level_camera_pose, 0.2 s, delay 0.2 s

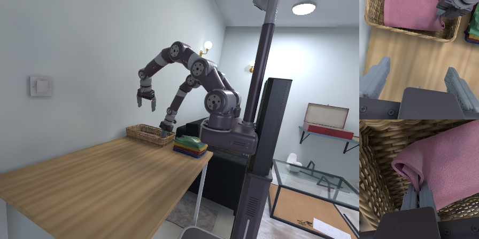R -74 416 1287, -21 97 11, -89 -23 39, 8. L -192 171 1117, 6 92 39, 93 9 -36, 94. Base. Camera 463, 3 19 98, 99 -14 0
R481604572479597511411477539008 L452543529506592539593509464094 B500500500

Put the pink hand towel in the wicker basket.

R483605571479597511411476539006
